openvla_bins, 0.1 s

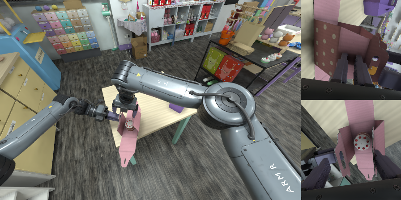R -141 71 586, -24 61 76, 97 21 14, 94. L -186 106 630, 90 33 30, 44 -55 -71, 18. Base. Camera 669, 0 -64 -77

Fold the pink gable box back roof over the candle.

129 130 130 126 139 119 146 128 128 128 128 128 128 49 128 128 128
